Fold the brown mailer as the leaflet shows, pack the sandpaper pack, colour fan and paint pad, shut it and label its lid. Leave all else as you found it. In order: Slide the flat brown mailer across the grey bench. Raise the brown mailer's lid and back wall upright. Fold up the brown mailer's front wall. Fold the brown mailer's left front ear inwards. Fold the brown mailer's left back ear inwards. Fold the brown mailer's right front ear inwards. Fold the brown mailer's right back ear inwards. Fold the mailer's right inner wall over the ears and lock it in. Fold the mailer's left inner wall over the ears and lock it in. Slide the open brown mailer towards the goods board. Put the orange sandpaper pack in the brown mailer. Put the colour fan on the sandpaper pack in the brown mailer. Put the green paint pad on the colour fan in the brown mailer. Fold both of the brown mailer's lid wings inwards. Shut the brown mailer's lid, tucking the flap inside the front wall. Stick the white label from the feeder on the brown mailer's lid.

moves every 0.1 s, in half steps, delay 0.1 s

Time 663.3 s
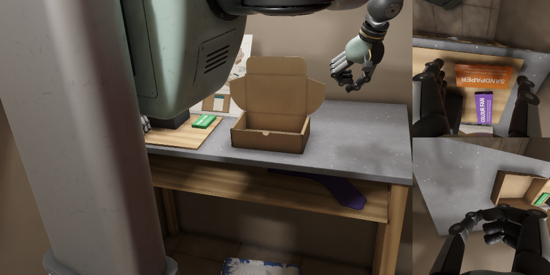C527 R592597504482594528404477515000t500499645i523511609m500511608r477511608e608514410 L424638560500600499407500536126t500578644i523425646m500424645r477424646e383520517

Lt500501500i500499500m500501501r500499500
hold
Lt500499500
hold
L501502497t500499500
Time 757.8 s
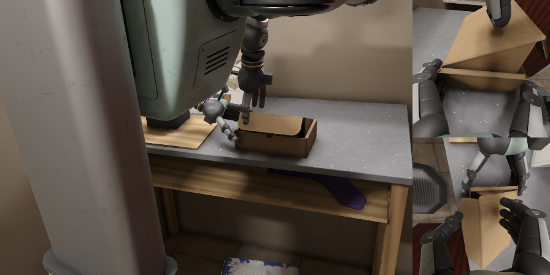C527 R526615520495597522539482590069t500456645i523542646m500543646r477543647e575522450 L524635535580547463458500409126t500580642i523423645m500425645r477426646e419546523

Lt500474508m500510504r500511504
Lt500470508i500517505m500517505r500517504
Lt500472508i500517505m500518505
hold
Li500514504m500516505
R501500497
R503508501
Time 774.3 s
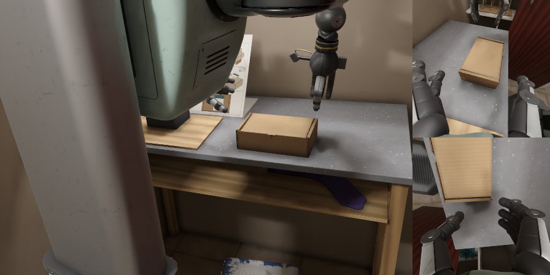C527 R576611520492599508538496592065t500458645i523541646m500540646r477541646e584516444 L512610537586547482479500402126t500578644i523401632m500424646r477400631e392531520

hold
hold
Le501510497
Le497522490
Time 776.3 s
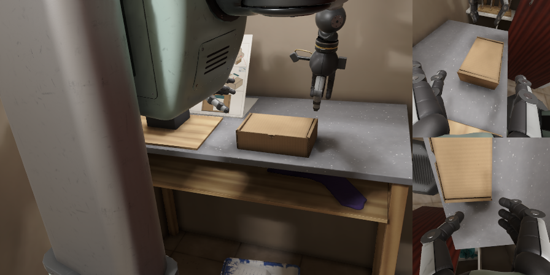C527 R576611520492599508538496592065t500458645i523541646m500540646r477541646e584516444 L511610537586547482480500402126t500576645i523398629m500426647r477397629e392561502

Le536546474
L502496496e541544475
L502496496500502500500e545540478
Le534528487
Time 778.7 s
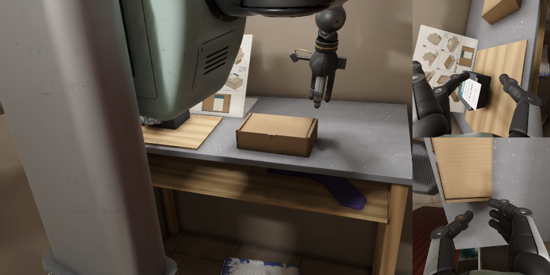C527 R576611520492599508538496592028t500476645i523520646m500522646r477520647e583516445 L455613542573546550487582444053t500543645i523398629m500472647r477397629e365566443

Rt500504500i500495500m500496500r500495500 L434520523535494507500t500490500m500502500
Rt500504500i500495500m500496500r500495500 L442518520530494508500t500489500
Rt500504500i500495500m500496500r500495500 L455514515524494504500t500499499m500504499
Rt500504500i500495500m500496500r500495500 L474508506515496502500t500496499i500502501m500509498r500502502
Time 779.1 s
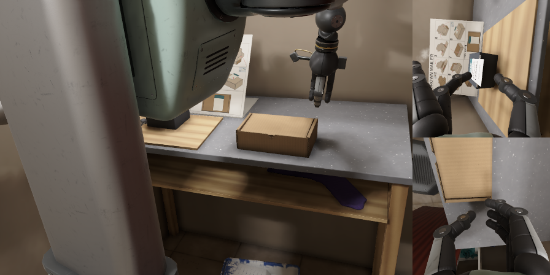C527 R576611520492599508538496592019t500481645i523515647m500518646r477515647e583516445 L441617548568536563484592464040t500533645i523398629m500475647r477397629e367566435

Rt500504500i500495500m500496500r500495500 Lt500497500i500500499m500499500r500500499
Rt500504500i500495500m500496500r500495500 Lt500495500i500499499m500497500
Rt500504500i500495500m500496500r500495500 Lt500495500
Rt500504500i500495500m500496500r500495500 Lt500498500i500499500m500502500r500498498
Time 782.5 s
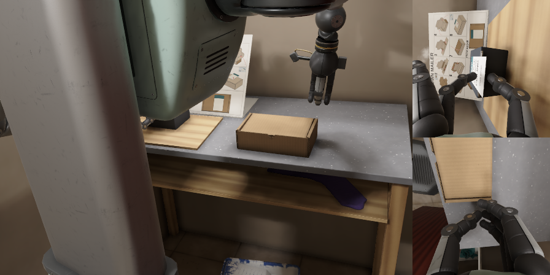C527 R576611520492599508538496592000t500493644i523502646m500508647r477502646e583516445 L448623561568529568486595472018t500521645i523400632m500485647r477398629e375575444

Lt500495500m500506500
Lt500494500m500506500
Lt500494500m500506500
Lt500495500
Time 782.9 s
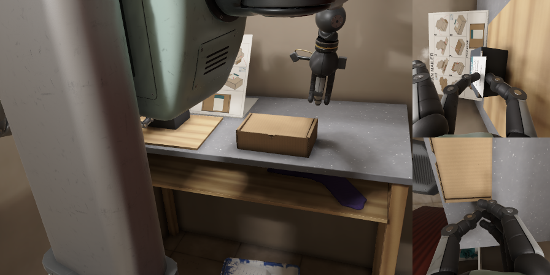C527 R576611520492599508538496592000t500493644i523502646m500508647r477502646e583516445 L448623561568529568486595472007t500516645i523400632m500491647r477398629e375575444

Lt500494500
Lt500494499
Lt500494499
Lt500497498m500507497
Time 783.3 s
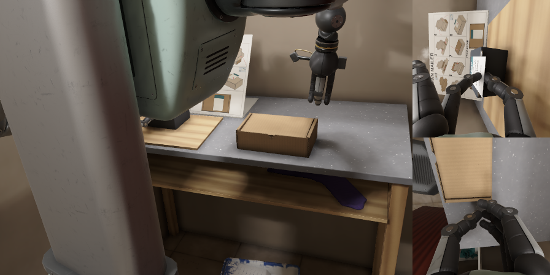C527 R576611520492599508538496592000t500493644i523502646m500508647r477502646e583516445 L448623561568529568486595472000t500511646i523400632m500493648r477398629e375575444

L502498499t500495497i500499499m500512494r500504503
Lt500492496i500503503m500517492r500506505
Li500506505r500506505
L502490499i500507505m500515493r500506505
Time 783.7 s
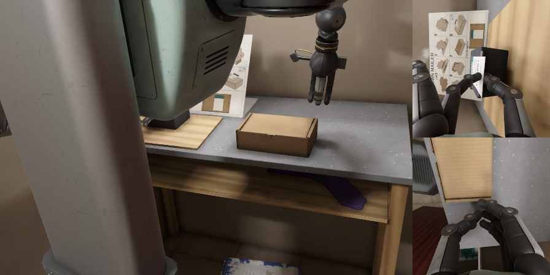C527 R576611520492599508538496592000t500493644i523502646m500508647r477502646e583516445 L448623561568529568486595472000t500510645i523401633m500494647r477401632e375575444

L502482499i500507505r500506505
L503478501r500507505
L503476501i500506504r500507504
L503472501r500507504
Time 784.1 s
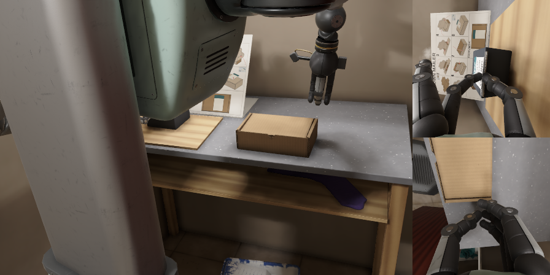C527 R576611520492599508538496592000t500493644i523502646m500508647r477502646e583516445 L448620561567530568486595472000t500509645i523409638m500496647r477407637e375575444

L502468503i500505503r500507504
L503460505m500513494r500507504
L504456507r500507504
L505452509i500502501
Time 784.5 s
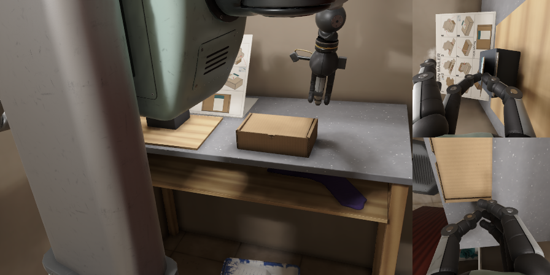C527 R576611520492599508538496592000t500493644i523502646m500508647r477502646e583516445 L449614563568530568486595472000t500509644i523415642m500496647r477416642e373574445

L505448509
L507450508502500499500
L504458507i500502501r500501500
L503476501
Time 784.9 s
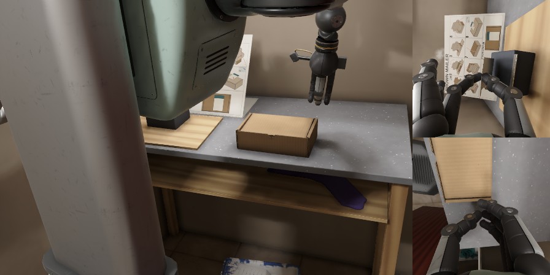C527 R576611520492599508538496592000t500493644i523502646m500508647r477502646e583516445 L450603565568529568486595473000t500509644i523416643m500496647r477421645e371572447

L501490497
hold
hold
hold
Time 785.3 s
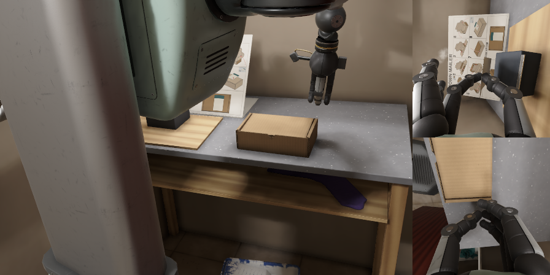C527 R576611520492599508538496592000t500493644i523502646m500508647r477502646e583516445 L450600565568529568487595473000t500509644i523418643m500496647r477421645e371571447

hold
L524498486503500498500
L550500470505498497500
L573500459509498495500
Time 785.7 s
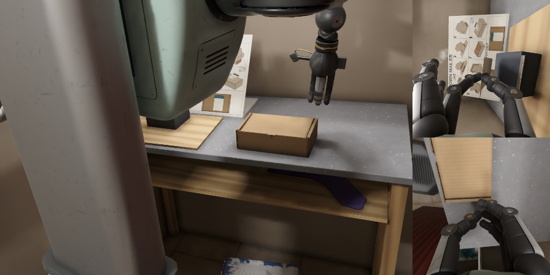C527 R576611520492599508538496592000t500493644i523502646m500508647r477502646e583516445 L452600564568528568487596474000t500509644i523418643m500496647r477421645e372572446

L585498451511498496500
L590498448511498496500
L589500447511498496500
L591502446511500496500
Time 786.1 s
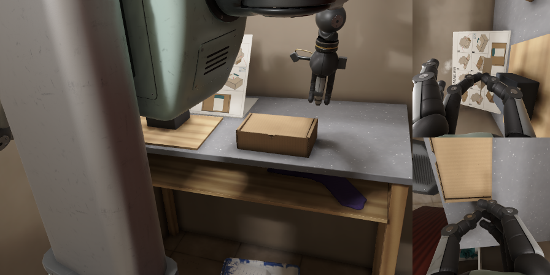C527 R577611520492599508538496592000t500493644i523502646m500508647r477502646e583516445 L469601555567521571491598480000t500509644i523418644m500496647r477421645e381580439

L589502449511500496500
L589504449509500495500
L588506448507498496500
L589508447507498496500
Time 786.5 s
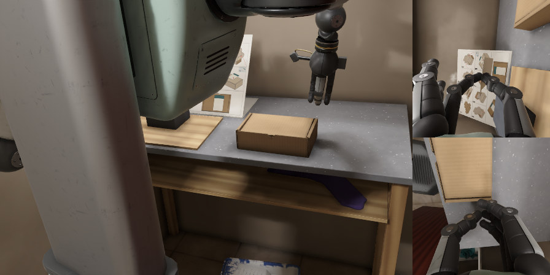C527 R576611520492599508538496592000t500493644i523502646m500508647r477502646e583516445 L489601545567513573494599488000t500509644i523418644m500496647r477421645e395586431

L589508449505500497500
L587512450504500500500
L588514448504500500500
L588514448
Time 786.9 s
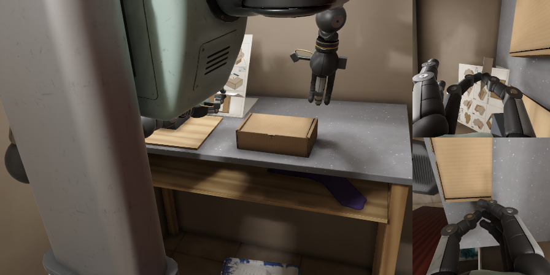C527 R577611520492599508538496592000t500493644i523502646m500508647r477502646e583516445 L508604534567509574496600492000t500509644i523418644m500496647r477421645e409590424

L588514448503500498500
L586516449
L586516449502500499500
L583514452502500499500e553504503
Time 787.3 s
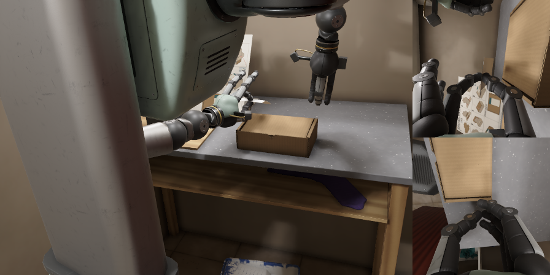C527 R577611520492599508538496592000t500493644i523502646m500508647r477502646e583516445 L527608523566506574497600494000t500509644i523418644m500496647r477421645e423591419

L578514456e537508527
L560512464502502499500e522510533
L542508473e519508528
L521504485e512504516
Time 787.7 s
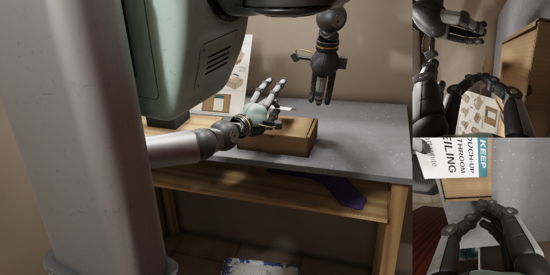C527 R577611520492599508538496592000t500493644i523502646m500508647r477502646e583516445 L544611514567505574498600495000t500509644i523418644m500496647r477421645e432592422

L506500494e507502508
L498498497500500500500e502502503
Le502500503
hold
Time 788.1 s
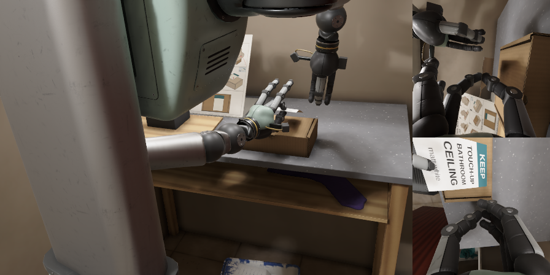C527 R577611520492599508538496592000t500493644i523502646m500508647r477502646e583516445 L547612513567505574498600495000t500509644i523418644m500496647r477421645e433593424

R494500501 L498500501
R473506514498502497500 L495506508498500501500
R452510529496502493500 L492514514497498502500
R434514542495504491500 L490518518497498502500
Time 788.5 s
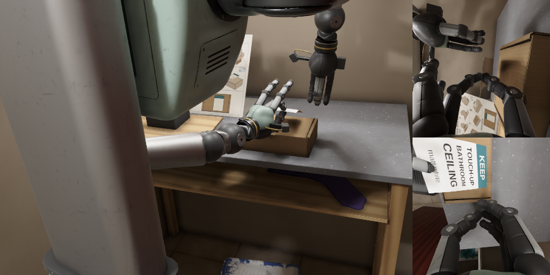C527 R575612521493599507539496592000t500493644i523502646m500508647r477502646e581517446 L547612513567505574498600495000t500509644i523418644m500496647r477421645e433593424

R429520545497504490500 L490516515497498502500
R437528535498502492500 L495514508
R452536524499502494500 L498512501
R469540514e414532524 L501508497
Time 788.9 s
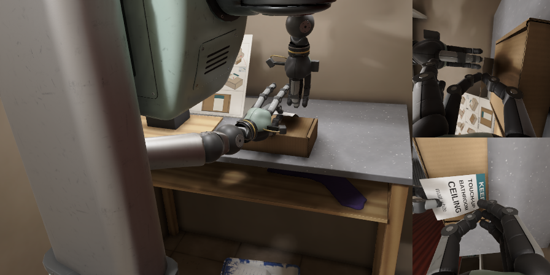C527 R561617531499600504541497591000t500493644i523502646m500508647r477502646e561521458 L546616516566508575497600492000t500509644i523418644m500496647r477421645e433593426

R479536508e434528514
R489526502
R496516498
R500514496e488512500
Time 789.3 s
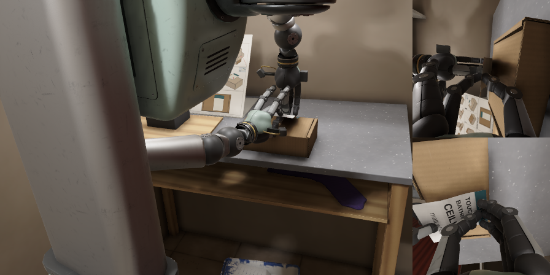C527 R556625533500600503541497591000t500493644i523502646m500508647r477502646e546527461 L546618516566508575497600493000t500509644i523418644m500496647r477421645e434593426

R500512496
R500508496t500503499m500497499
Rt500507497i500497498m500495498r500497498
Rt500509496i500496498m500494498r500497498
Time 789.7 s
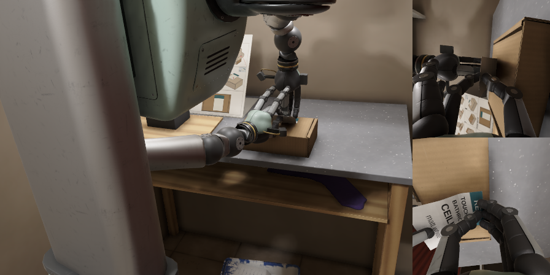C527 R556627533500600504542497591000t500493644i523502646m500508647r477502646e544528461 L546618516565508575496600492000t500509645i523418644m500496647r477421645e434593426

hold
R499504494 Lt500495498i500501500m500510495r500501500
Rr500499500 L499496498t500498499m500503498
Rm500494498 L499494498t500501500i500499500m500499500r500499500
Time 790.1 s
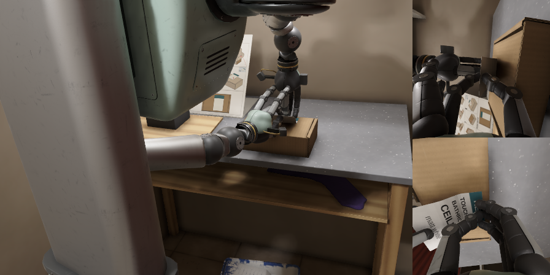C527 R556627533500600504542497591000t500495643i523499644m500508646r477499644e544528461 L546618516566508575497600492000t500509645i523418644m500496647r477422645e434593426

Li500499500r500499500
L499496498t500501500m500499500
L499494498t500501500
Lt500503500m500497500
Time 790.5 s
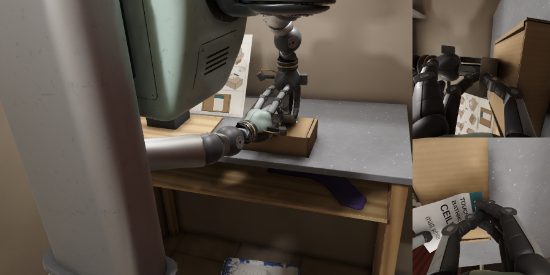C527 R556627533500600504542496591000t500495643i523498644m500508646r477499644e544528461 L546617516566508575497600492000t500511645i523417644m500494648r477421645e434593426

Rt500501499i500503501m500497499r500503501 L497496490496500500500t500507499i500494496m500491499r500492496
Rt500499501i500504502m500499500r500504502 L492498484492500502500t500512499i500489493m500488499r500486492
L491498477489500504500t500513499i500488492m500489500r500486492
Rt500503499i500501500m500497499r500501500 L488498472485500506500t500510499i500488491m500493500r500487491
